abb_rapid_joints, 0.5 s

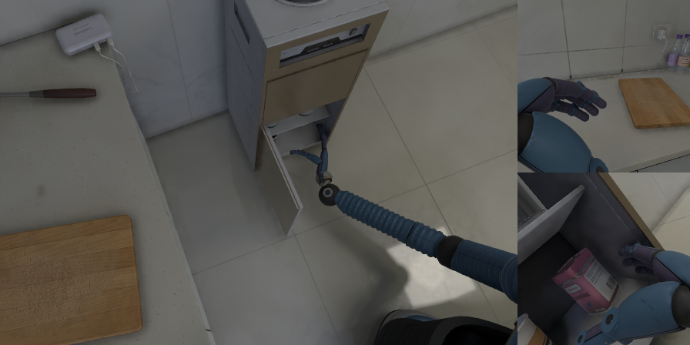R joints 35 17 2 66 94 44 19, 812 -632 127, 97 -24 -8, -24 -97 0, 116, tips 17 -7 142, 26 154 119, 5 158 130, -17 155 119. L joints 145 46 -59 127 69 -113 129, 635 150 1063, 58 -41 -70, -66 -75 -11, 116, tips 15 27 139, 23 -111 142, 6 -111 142, -11 -112 137. Torso joints 9. Camera 741 131 1854, 10 -32 -94, -92 -40 4
T_ROB_R: MoveAbsJ [35.2,17.2,2.0,66.3,94.1,43.6,19.2], vmax, fine, tool0;
T_ROB_R: g_MoveTo 116.2;
T_ROB_R: Set_thumb [16.8,-6.8,141.6];
T_ROB_R: Set_index [26.2,154.1,118.6];
T_ROB_R: Set_middle [5.1,158.1,129.7];
T_ROB_R: Set_ring [-17.0,155.2,119.4];
T_ROB_L: MoveAbsJ [144.9,45.8,-59.4,126.6,69.4,-113.3,128.7], vmax, fine, tool0;
T_ROB_L: g_MoveTo 116.2;
T_ROB_L: Set_thumb [15.1,26.8,138.8];
T_ROB_L: Set_index [23.0,-110.8,142.2];
T_ROB_L: Set_middle [6.0,-110.9,142.1];
T_ROB_L: Set_ring [-10.5,-111.6,137.4];
Set_torso [8.7];

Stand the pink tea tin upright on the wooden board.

T_ROB_R: MoveAbsJ [37.9,18.1,2.1,62.7,93.8,42.3,20.1], vmax, fine, tool0;
T_ROB_R: Set_thumb [17.0,-7.2,141.3];
T_ROB_R: Set_index [25.9,153.3,118.5];
T_ROB_R: Set_middle [5.1,158.2,129.6];
T_ROB_R: Set_ring [-17.0,155.1,119.5];
